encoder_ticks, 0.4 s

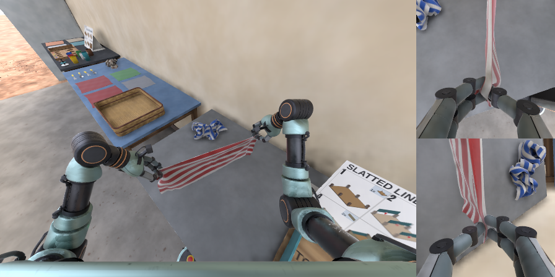R joints 29 8 108 21 -112 -15, 582 -231 218, 40 19 -90, 82 38 44, 0, tips 0 -9 146, 12 6 147, -12 8 149. L joints 7 29 139 60 -112 66, 389 189 217, 20 -42 -88, -91 -42 -1, 0, tips 0 5 145, 12 -4 146, -12 -4 146. Torso joints 715. Base. Head 0 48. Camera 130 0 695, 67 0 -74, 0 -100 0
2377,2145,3273,2285,778,1872,0,0,-9,146,12,6,147,-12,8,149,2125,2376,3625,2734,775,2798,0,0,5,145,12,-4,146,-12,-4,146,715,0,0,2048,2048,2594

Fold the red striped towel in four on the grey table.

2373,2151,3282,2290,777,1876,0,0,24,126,12,-18,133,-12,-22,132,2121,2380,3635,2736,777,2804,0,0,-24,126,12,19,133,-12,20,133,715,-29,-18,2048,2048,2594
